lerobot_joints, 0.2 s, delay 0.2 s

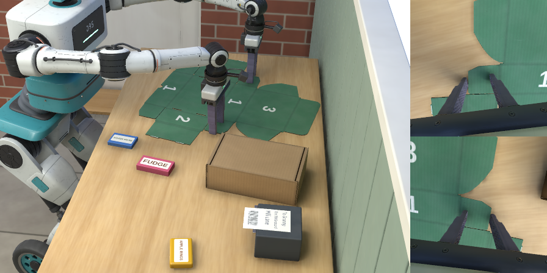R joints 99 4 -106 50 -71 81 -133, 587 -29 795, 1 8 -100, -5 -100 -8, 55. L joints 94 36 -95 54 -82 88 -156, 606 319 795, 1 -7 -100, 12 -99 7, 55. Torso joints 213. Base. Camera 1068 -1587 1869, -26 78 -57, 95 32 1
{"right_j1.pos": 98.7, "right_j2.pos": 4.2, "right_j3.pos": -105.9, "right_j4.pos": 50.5, "right_j5.pos": -70.6, "right_j6.pos": 80.5, "right_j7.pos": -133.3, "right_grip.pos": 43, "left_j1.pos": 93.7, "left_j2.pos": 36.2, "left_j3.pos": -94.7, "left_j4.pos": 53.6, "left_j5.pos": -82.3, "left_j6.pos": 88.0, "left_j7.pos": -156.1, "left_grip.pos": 43, "t1.pos": 213.0, "forward.pos": 0.0, "left.pos": 0.0, "turn_left.pos": 0.0}

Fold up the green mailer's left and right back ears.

{"right_j1.pos": 98.0, "right_j2.pos": 7.6, "right_j3.pos": -105.3, "right_j4.pos": 48.8, "right_j5.pos": -70.7, "right_j6.pos": 81.1, "right_j7.pos": -141.5, "right_grip.pos": 42, "left_j1.pos": 93.4, "left_j2.pos": 34.3, "left_j3.pos": -93.9, "left_j4.pos": 57.5, "left_j5.pos": -82.0, "left_j6.pos": 87.6, "left_j7.pos": -154.6, "left_grip.pos": 42, "t1.pos": 213.2, "forward.pos": 0.1, "left.pos": 0.1, "turn_left.pos": 0.0}
